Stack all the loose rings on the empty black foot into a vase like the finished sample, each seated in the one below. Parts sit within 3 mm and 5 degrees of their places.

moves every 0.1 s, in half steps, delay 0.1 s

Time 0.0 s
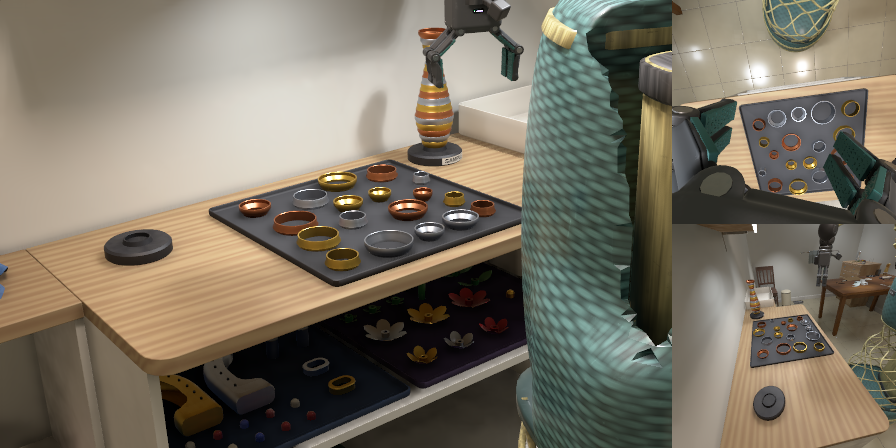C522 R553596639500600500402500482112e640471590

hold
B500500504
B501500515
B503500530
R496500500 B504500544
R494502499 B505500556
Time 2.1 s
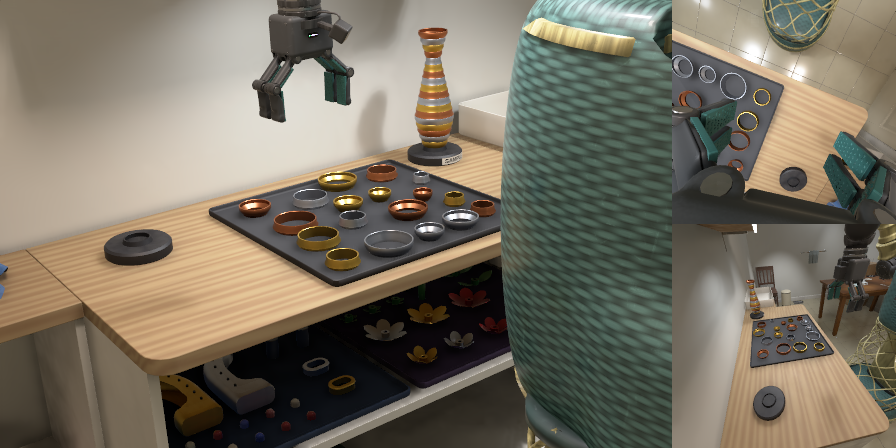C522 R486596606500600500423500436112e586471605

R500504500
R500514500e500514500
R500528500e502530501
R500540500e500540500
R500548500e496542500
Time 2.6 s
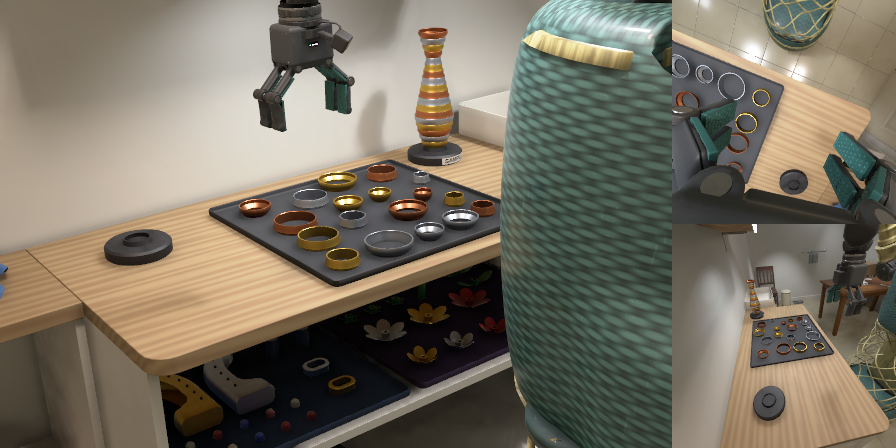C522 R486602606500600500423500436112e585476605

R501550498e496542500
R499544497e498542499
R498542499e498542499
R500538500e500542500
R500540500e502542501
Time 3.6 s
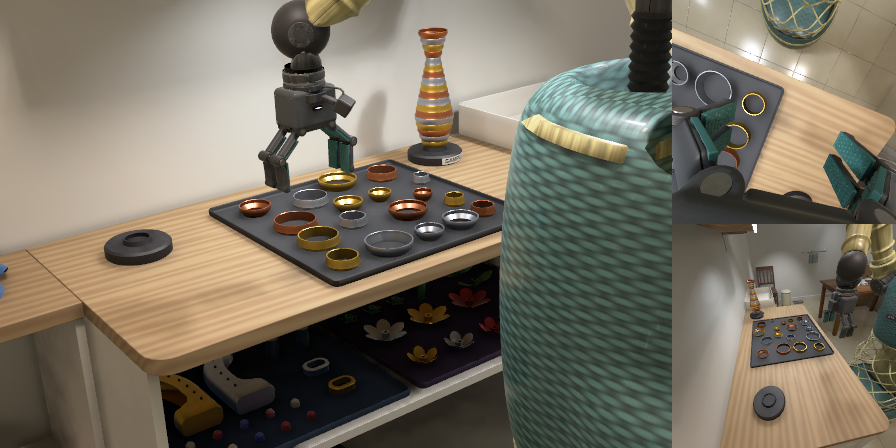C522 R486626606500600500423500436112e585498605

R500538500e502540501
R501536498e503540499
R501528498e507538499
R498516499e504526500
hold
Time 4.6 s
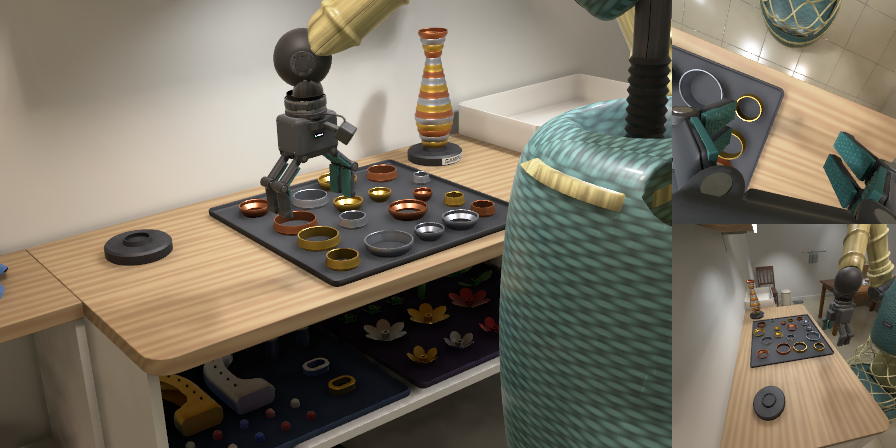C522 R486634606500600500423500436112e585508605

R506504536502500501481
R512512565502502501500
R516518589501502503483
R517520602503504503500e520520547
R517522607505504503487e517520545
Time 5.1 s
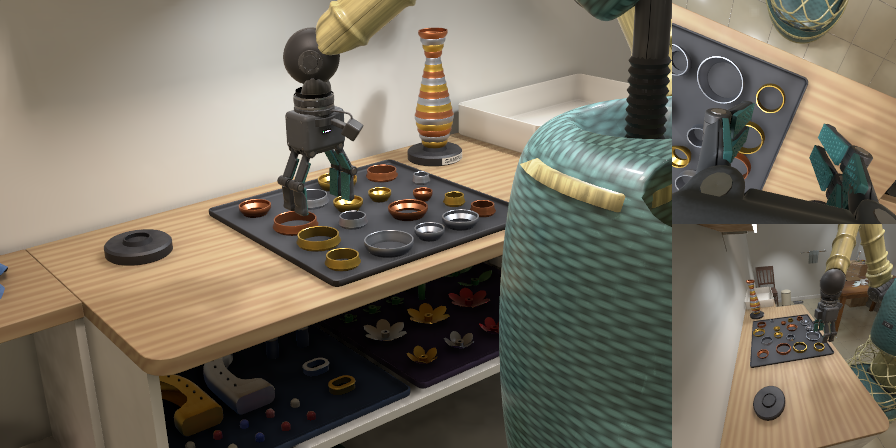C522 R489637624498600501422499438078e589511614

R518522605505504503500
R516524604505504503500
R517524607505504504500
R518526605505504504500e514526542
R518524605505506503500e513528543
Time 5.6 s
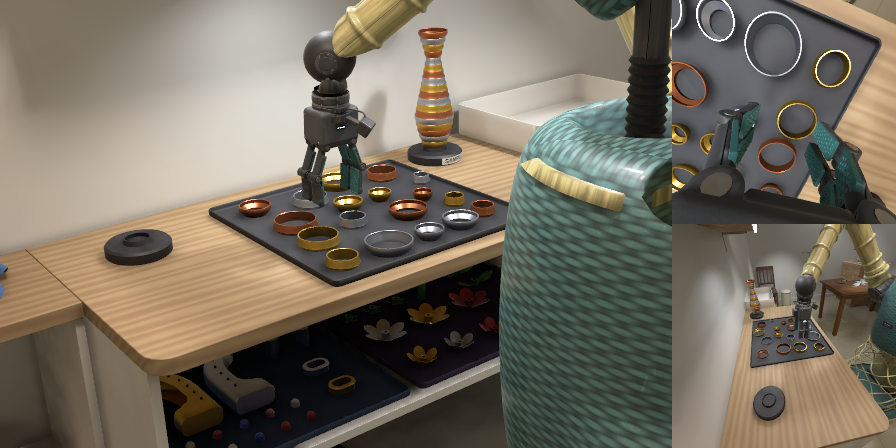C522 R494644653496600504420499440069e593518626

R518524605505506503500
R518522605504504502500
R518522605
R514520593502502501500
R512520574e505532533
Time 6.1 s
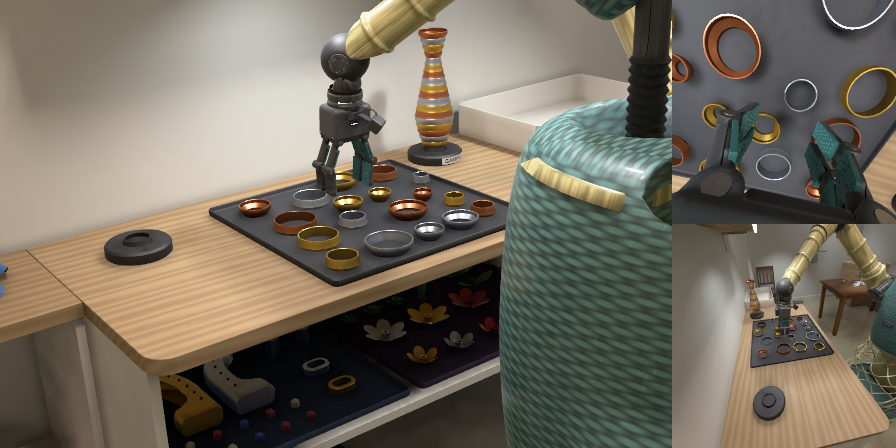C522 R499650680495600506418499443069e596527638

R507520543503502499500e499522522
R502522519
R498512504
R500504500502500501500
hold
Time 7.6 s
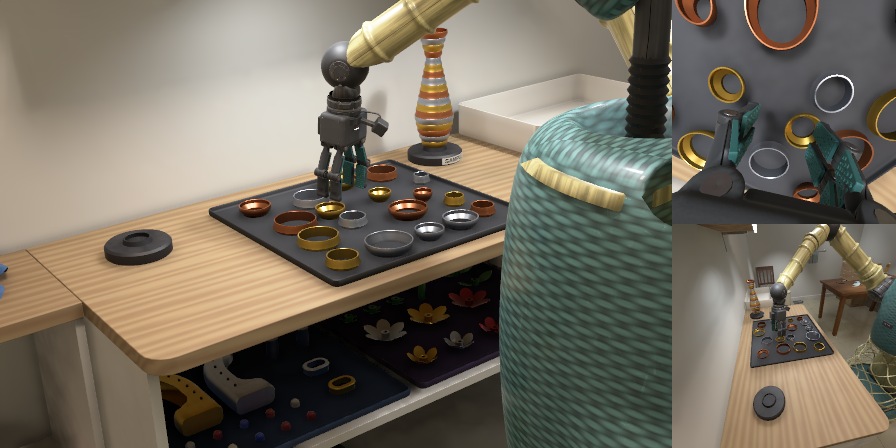C522 R497654683493600505444500417069e598534645

R491500491500464500500
R491498491499464502500
R492500490499466502500
R492500490500466500500
R490500489500464500500
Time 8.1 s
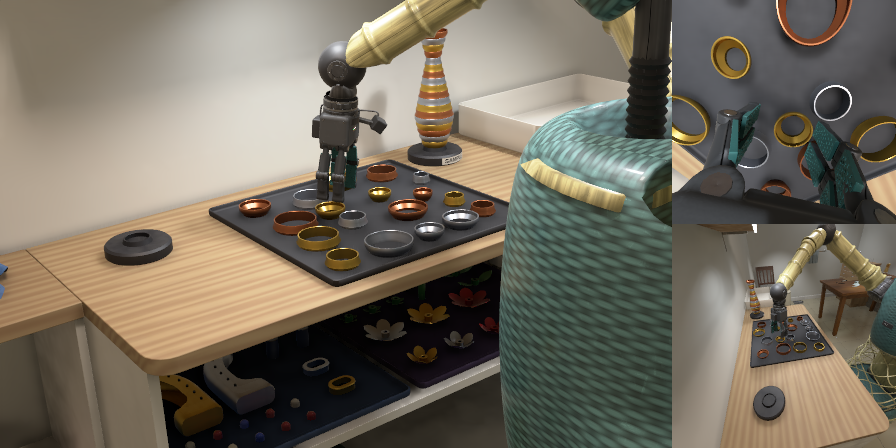C522 R494654681491600502474500404069e602540650

R486500487500466500500
R488500488500476500500e500516513
R488500488500486500500
R492500494500494500500
hold
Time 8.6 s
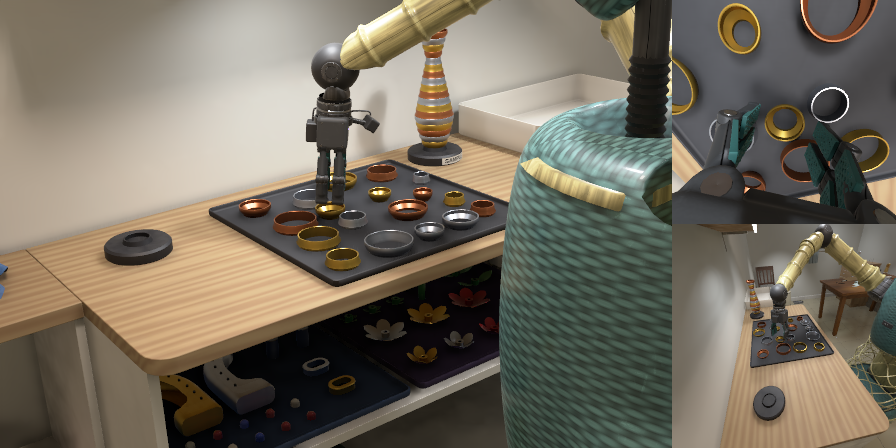C522 R491654678491600500497500400069e602543653

hold
hold
R500498500501514503497
R498498499503530503500
R500498500505536503500
R500498500505536503500
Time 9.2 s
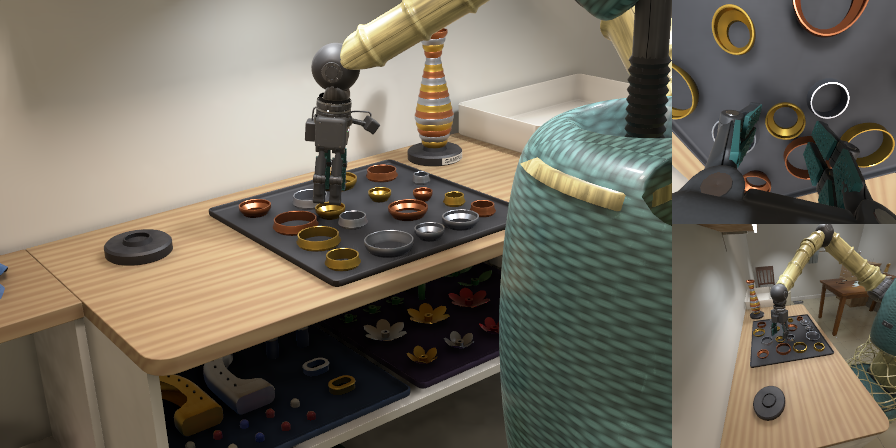C522 R491654678490599502486501401066e601541652

R499498502505536504500e488474474
R499498502505536504500
R500498500505536504500
R500496500505536504500
R500498500505536503500
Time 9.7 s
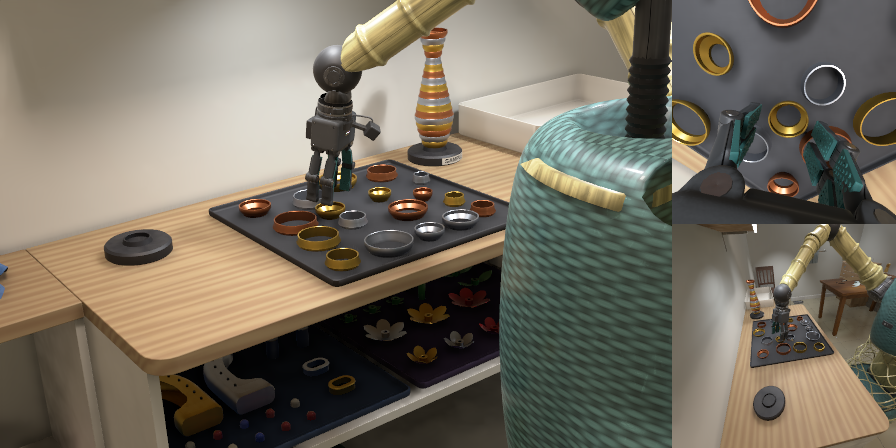C522 R491653679488599511450504413066e595532642

R499498502505536503500e474476466
R499500502505534504500
R499498502505536504500
R501498503505536504500
R498498499505536503500
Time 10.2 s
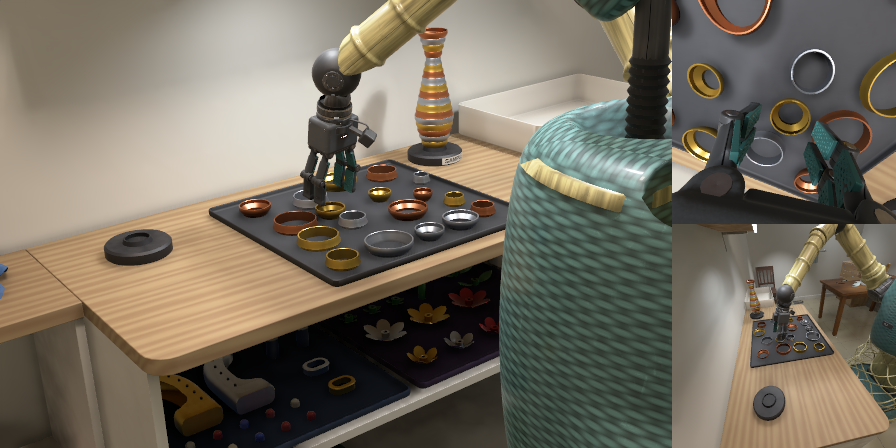C522 R491653680490598519424505435066e587526632

R500498500505536503500
R500498500505536504500
R500498500505534504500
R501498503505536504500e466490464
R499498502505536503500
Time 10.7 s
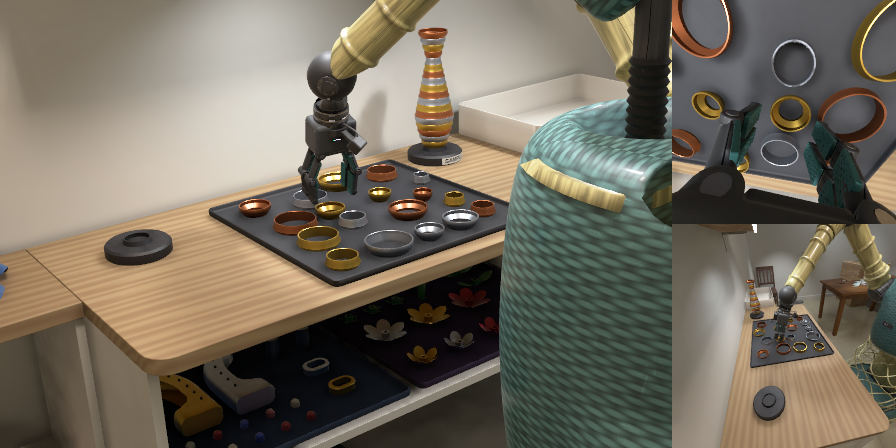C522 R491653680493596525408504461066e579522623

R499498502505536503500
R500498500505536504500
R500498500503536503500
R502498501503534503500
R499500502505532503500
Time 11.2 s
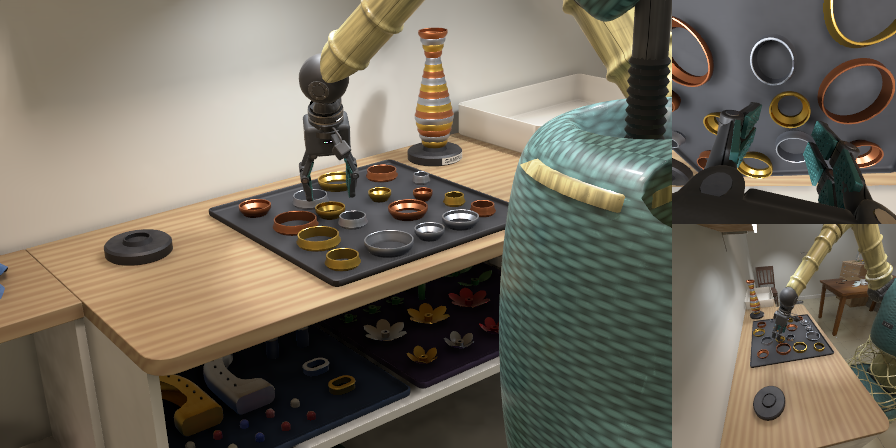C522 R491652680500595531400501497066e567520611

R500500500504522502500
hold
hold
hold
R498510499
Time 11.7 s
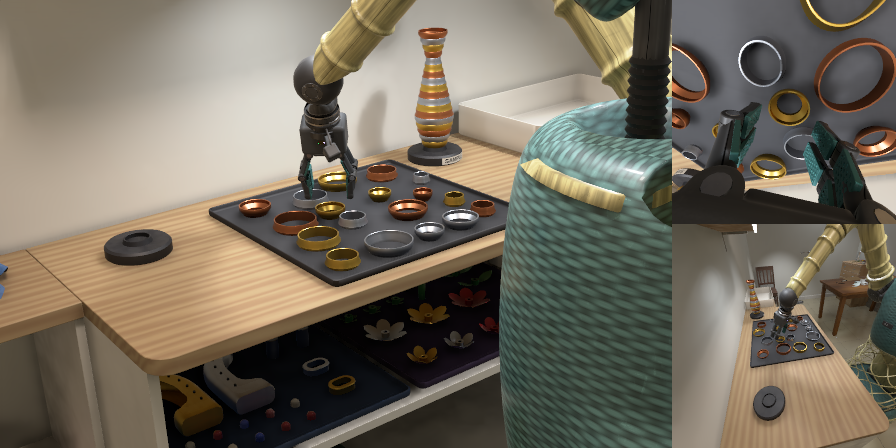C522 R491652681503595532401500510066e564520607

R497522501e491510509
R499530502e489512510
R500526500e488512508
R501518498
R501510498
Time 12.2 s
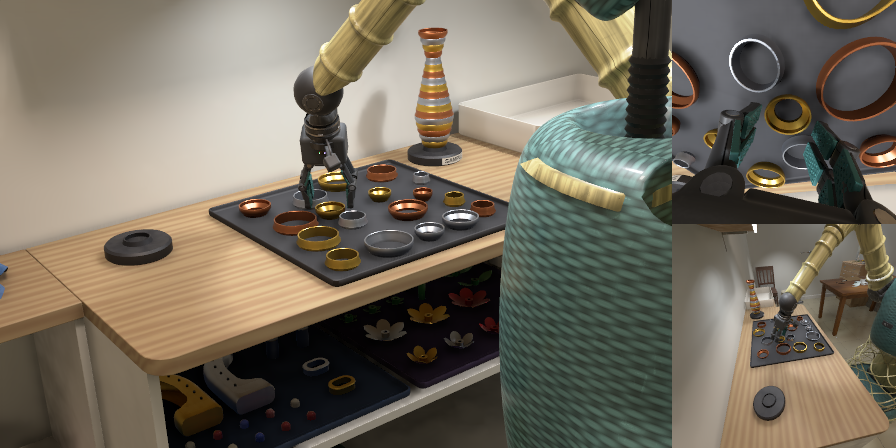C522 R491658681503595532401500510066e561522609

hold
hold
R500498500500500500487
hold
hold
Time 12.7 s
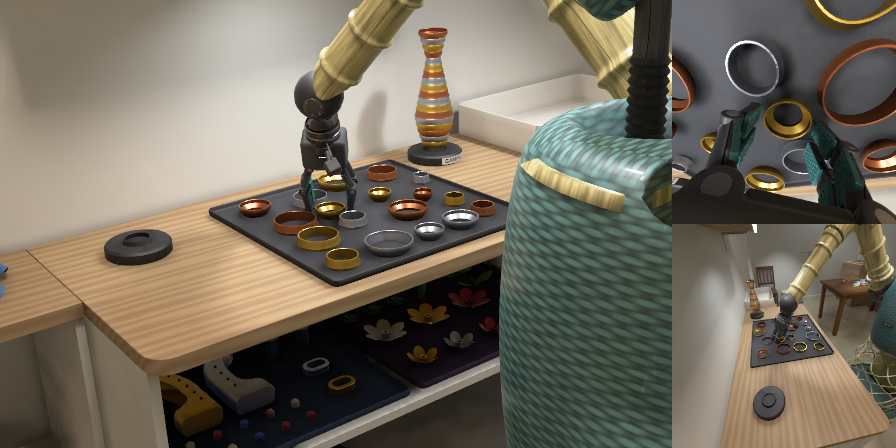C522 R491659681503595532400500510056e561523609

hold
R500498500
R500484500
R498466499
R494450495500498500500
R484444492
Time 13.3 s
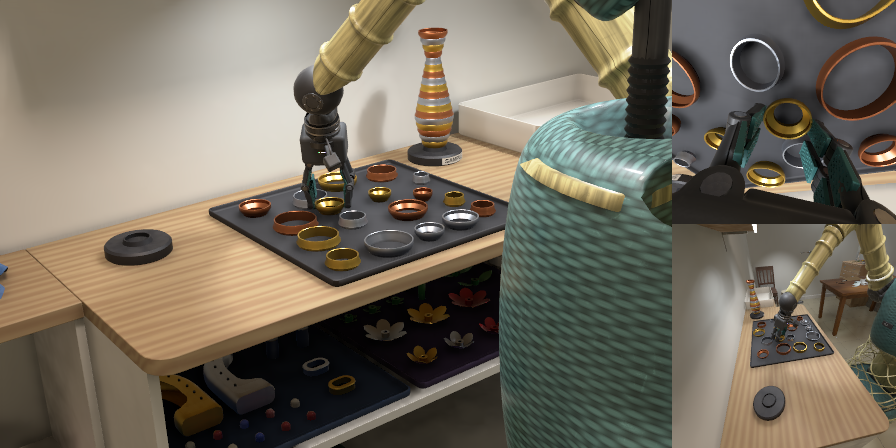C522 R491656681503595532400500510056e562521609

R455460483500494500500e499496493
R426480475500488500500e478512496
R408494466501484498500e460522495
R399494462500482500500e458526496
R397492461500478500500e459528499
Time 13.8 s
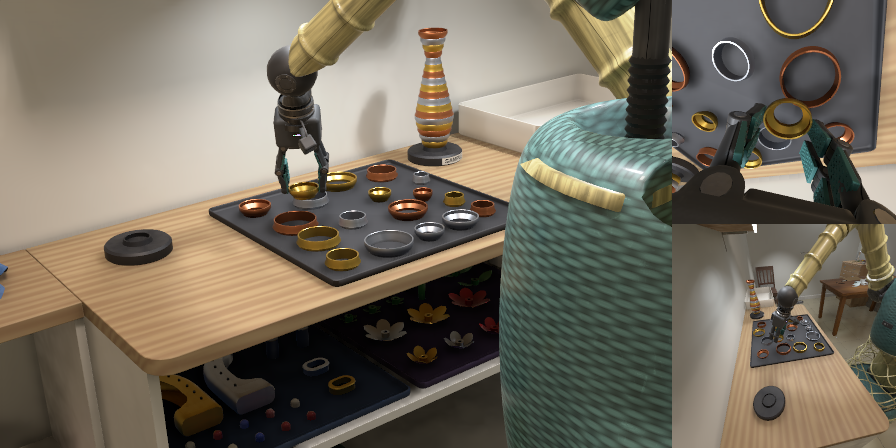C522 R474647674501595532400501500056e557523606

R399494462499476502500e460530501
R394494462501476503500e458532500
R393494459501476503500e458536500
R395492460501474503500e458538500
R397494461499474502500e455542501
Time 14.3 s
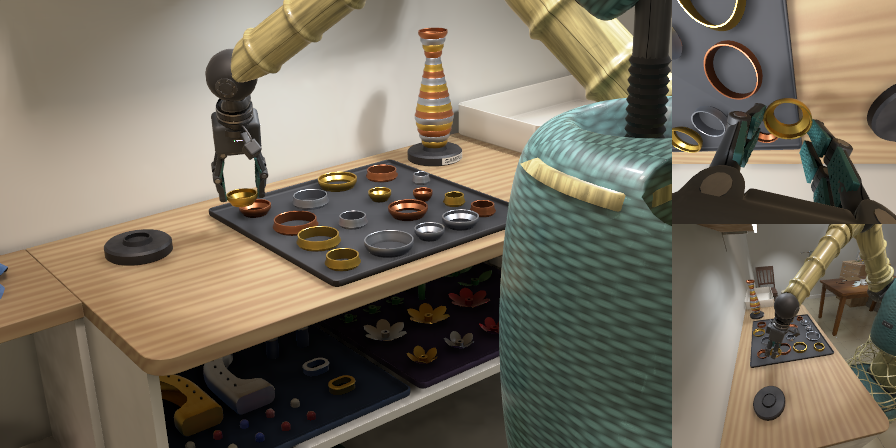C522 R445645664493595532402500478056e546533606

R396496463500476500500e451548502
R394498462500478500500
R397500461501478503500
R400502463501480503500
R414504467501486503500
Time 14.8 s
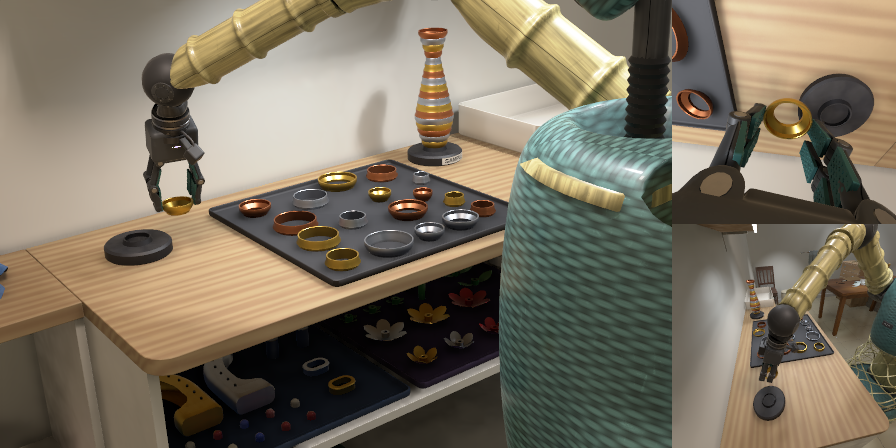C522 R417644654487595529409501458056e531547605

R428508474501490503500
R457514484
R482518492499496502500
R495514497
R500504500500500500500e501504507
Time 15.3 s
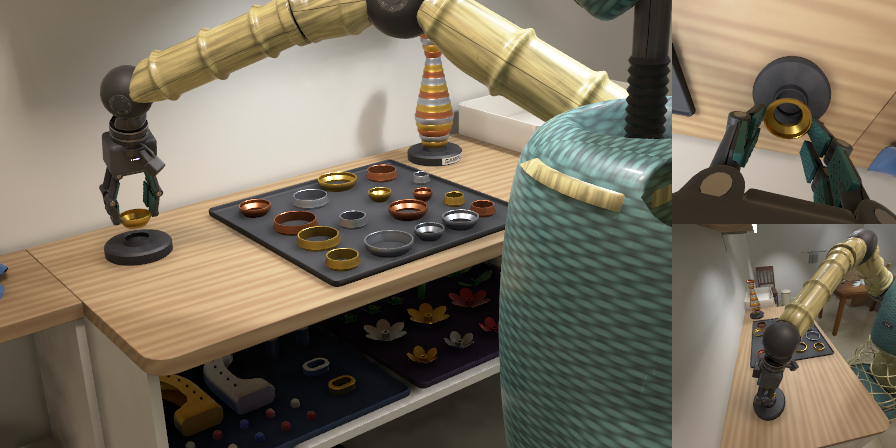C522 R404647649485595528412500452056e524556603

hold
hold
hold
hold
R500510500
R502520501
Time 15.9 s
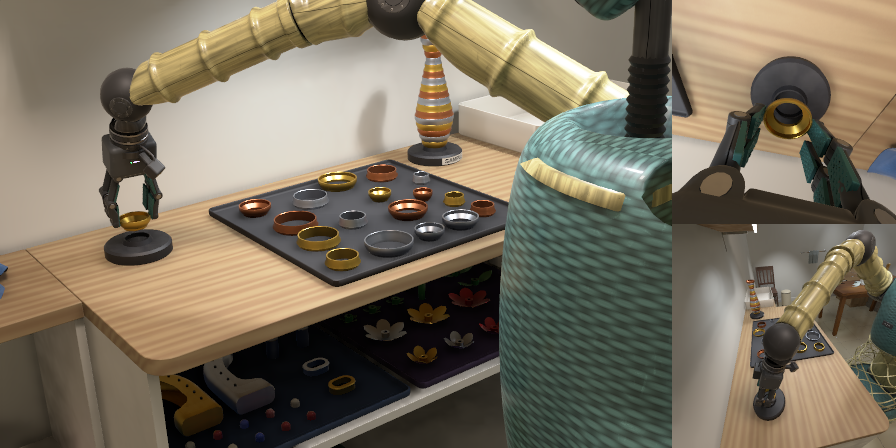C522 R404648649485595528412500452056e524556604

R502524501500496500500
R500518500500492500500
R499512497500486500500
R499506497500482500500
R498504499499478502500
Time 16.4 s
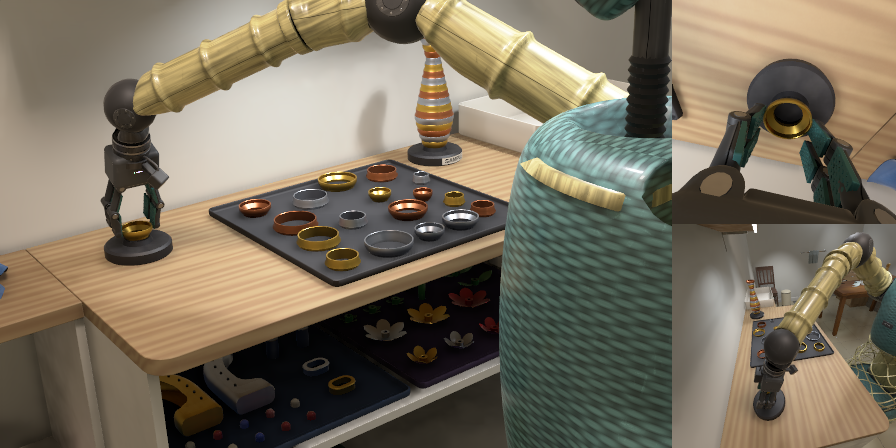C522 R404653649483595527415500447056e524558606

R498504499499480502500
R498504499500488500500
R501504498500496500510
hold
hold
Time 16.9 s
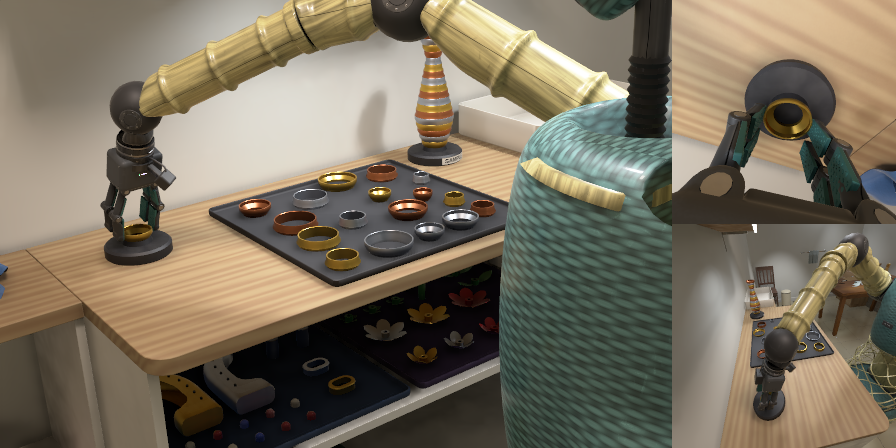C522 R404654649479595525423500436058e526558609

hold
hold
R500498500500498500491
hold
R500500500
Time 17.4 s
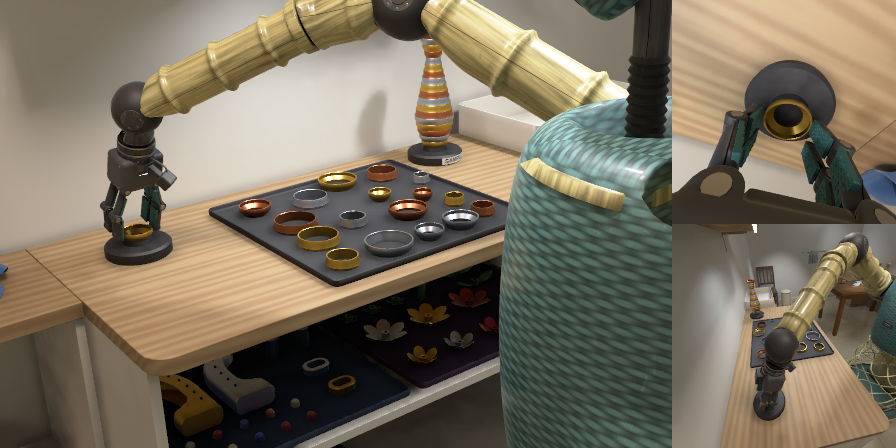C522 R404654649479595524424500435057e526558609

hold
hold
hold
R500500500500500500511
hold
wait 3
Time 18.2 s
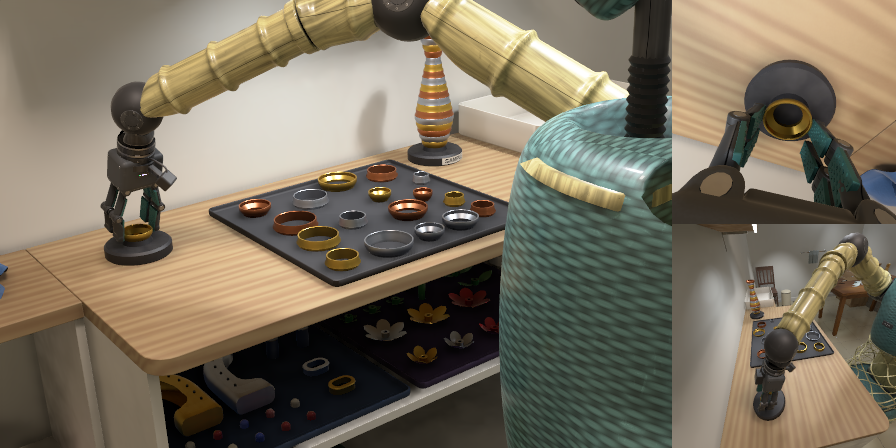C522 R404654649479595524424500435058e526558609

hold
R500496500
R500482500
R503466499501502498500
R515458500499502497500
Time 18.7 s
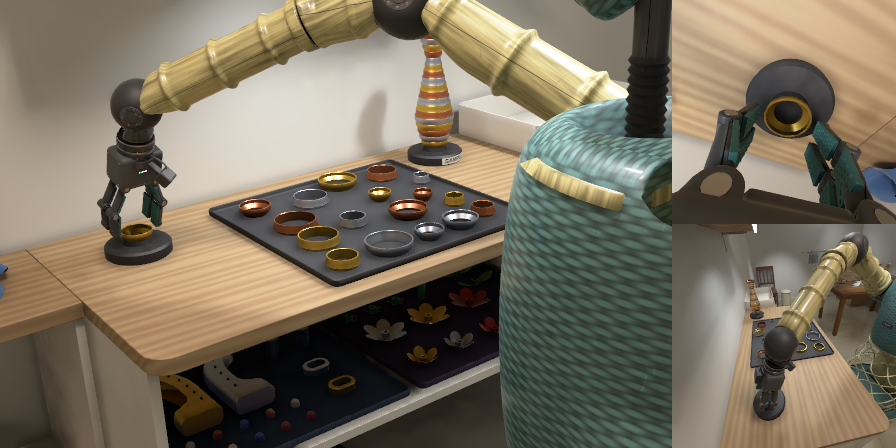C522 R404651649479595525423500436068e527556609

R532460502496504498503
R566474506496508498500e549446514
R592488505495510496504e561436515
R609498506495514496500e567432513
R613500508494516495500
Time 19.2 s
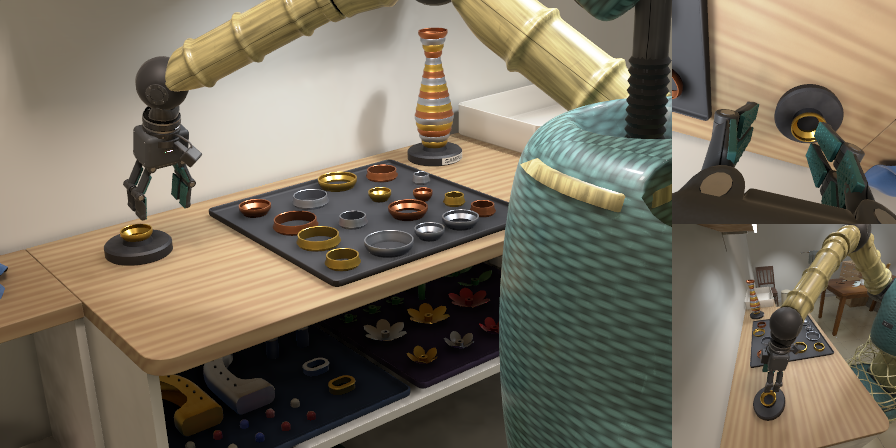C522 R423645650483596523418500442072e540541611

R615500509492518494500
R615502509492520494505
R614504506492522494500
R617504510492524494500e565454508
R615504509492524494500e566460511
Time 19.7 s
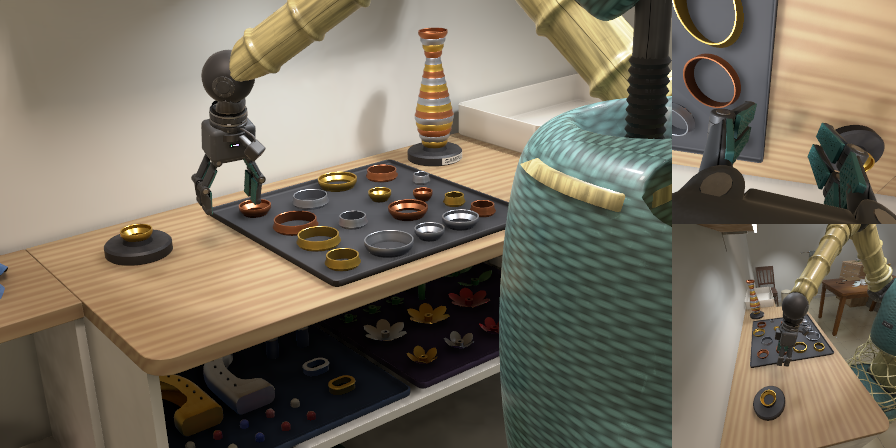C522 R450646652490598520410499456077e554529611

R615506509491524496500
R611508507491524496500
R613506508493524497500
R611506507493524497500e563468503
R614506506493524497500e566472504
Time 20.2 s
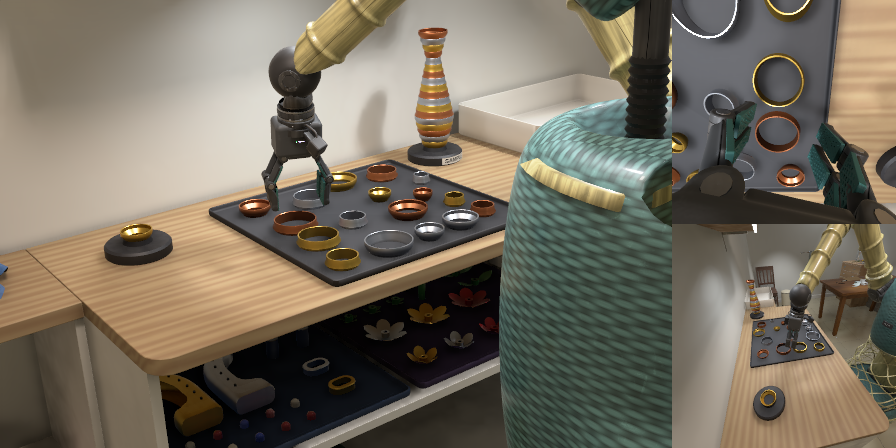C522 R484647654496599514402499479077e575516613

R613508508493524497500e565474502
R613508508495524497500e564474499
R613506508496522498500e563474496
R613506508496522498500e563476492
R611506507497520497500e560478488
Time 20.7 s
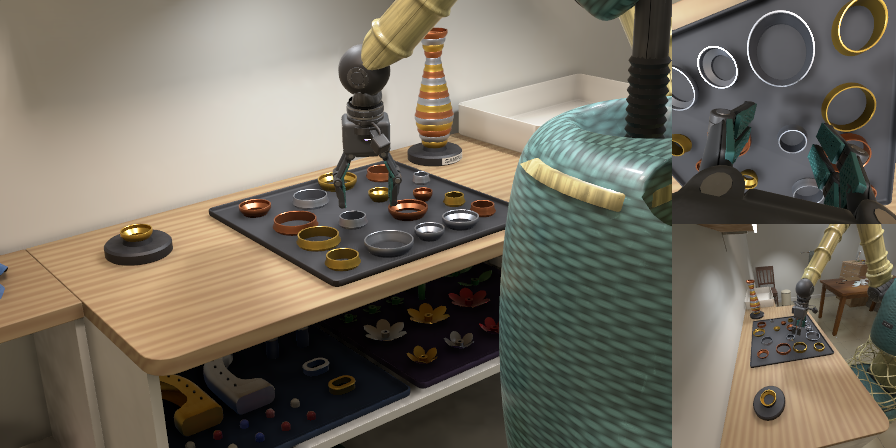C522 R514649656499600510400499501077e593509612

R610506509499520497500e559478487
R612504510499518497500
R610504509501516498500
R596508507501512498500
R577510505501508498500
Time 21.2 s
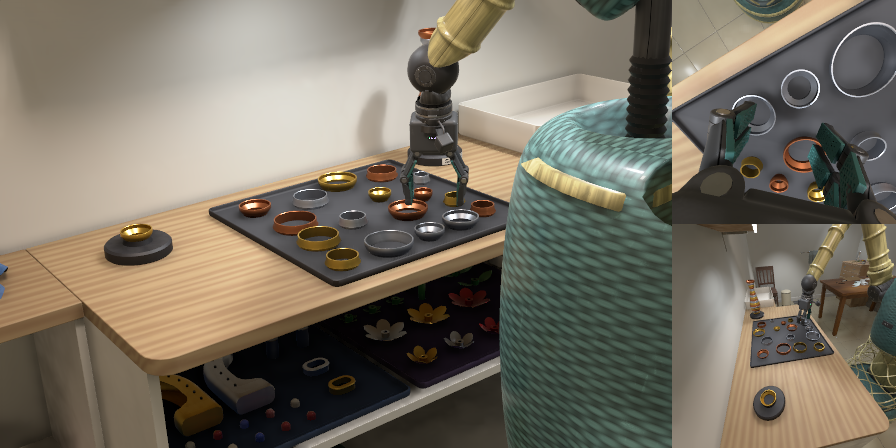C522 R541651658501600509401499515077e607504609

R548516505499506497500
R522520504e502504510
R506514501
hold
hold
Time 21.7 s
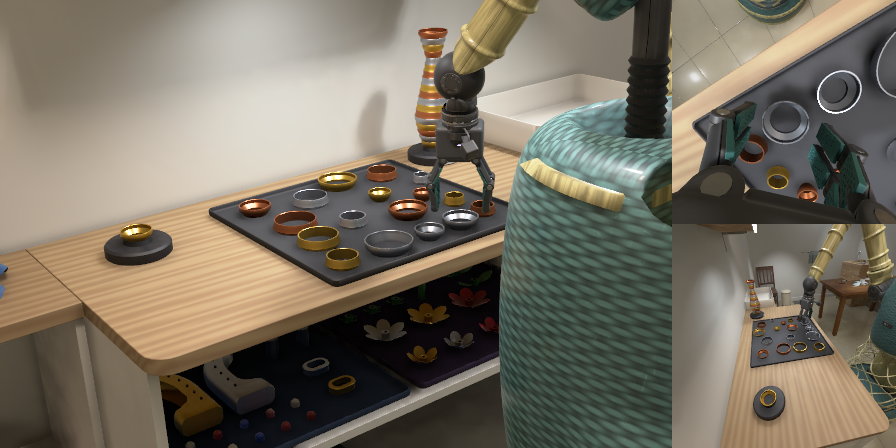C522 R550655659502600508402500519077e612504609

R498500499
hold
hold
R498510499
R497522501
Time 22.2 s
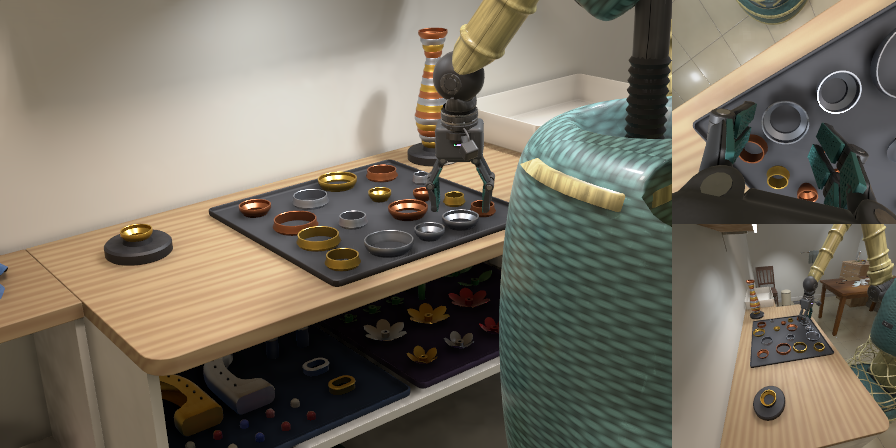C522 R550655659502600509402500519077e611504609

R497528501
R497526501
R500518500
R500510500
hold
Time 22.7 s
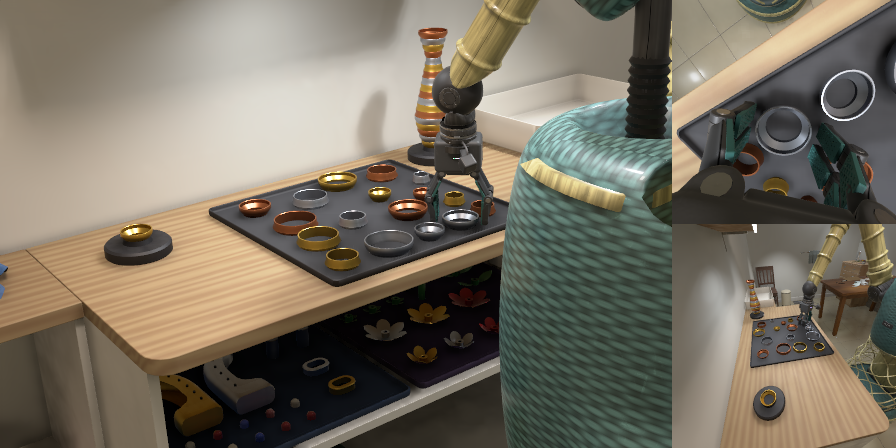C522 R550661659502600509402501519077e606506612

hold
R501498498502500501484
hold
hold
hold
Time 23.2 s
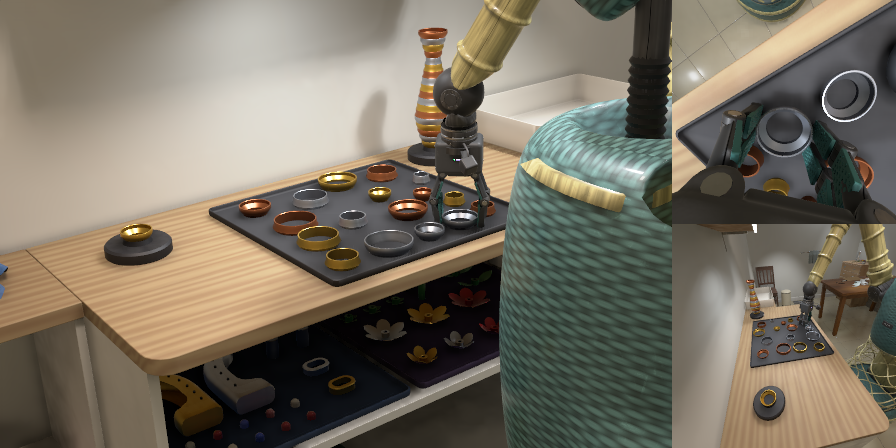C522 R550661659502600509402500519063e605506611

R500498500
R498482499
R498466499
R492450498e537488486
R479446497500498500500e535488487
R449462496500494500500e496498494
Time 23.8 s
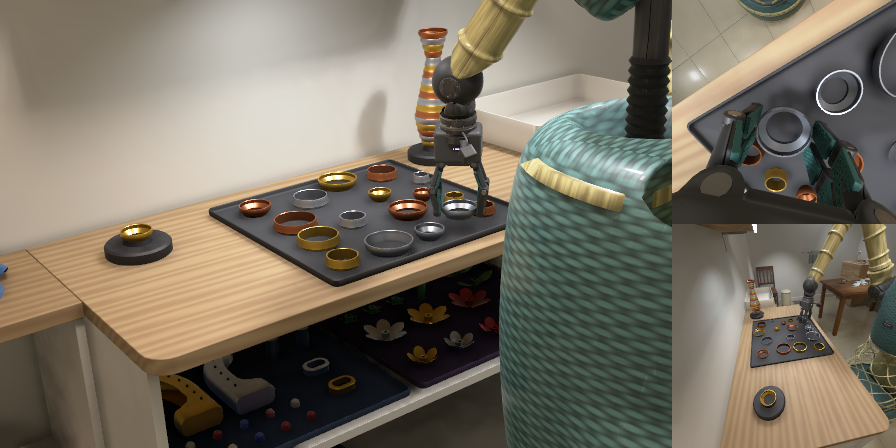C522 R548653659502600509402500519063e612503608

R416480492500492500500
R395494489498490499500
R390494491500488500500
R390492491499486502500
R388492490499484502500e441524517
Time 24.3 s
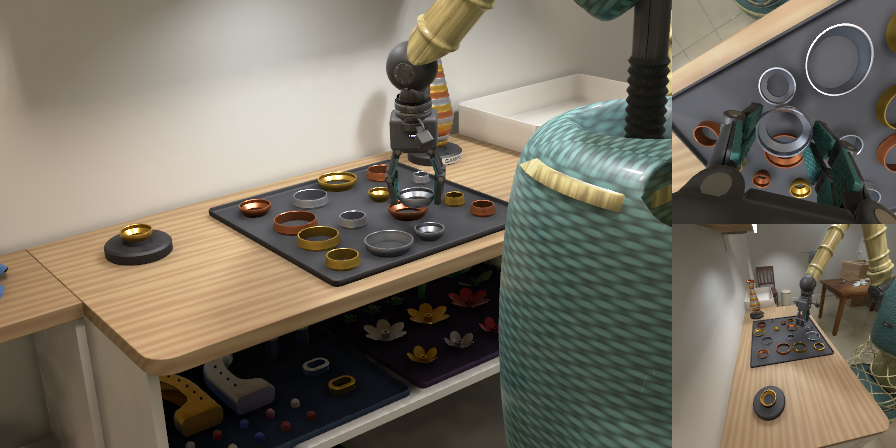C522 R524649657501600509400501510063e596507609

R384492488499484502500e441528519
R383492490500482500500e438528515
R386492489502482501500e439530514
R386492489501482503500e439532514
R386492489499482502500
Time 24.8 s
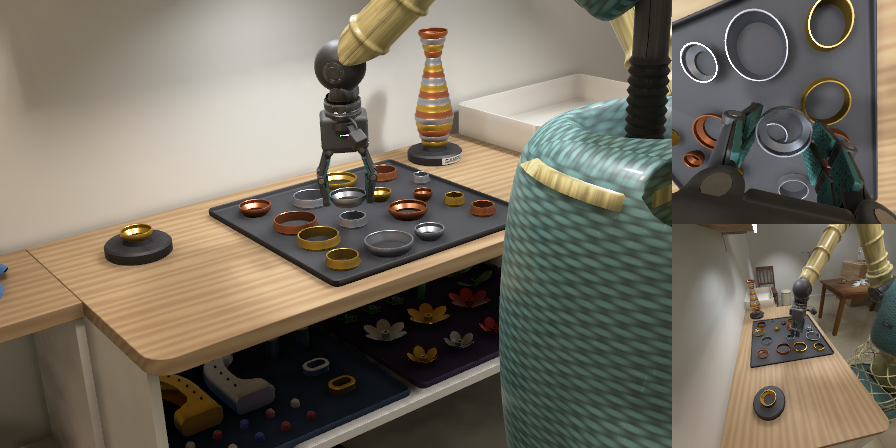C522 R497647654501600509400501495063e583513612

R388492490499480502500
R388492490501480503500
R386492489501480503500e434544509
R388492490499482502500e434548509
R387494492500482500500e431552506
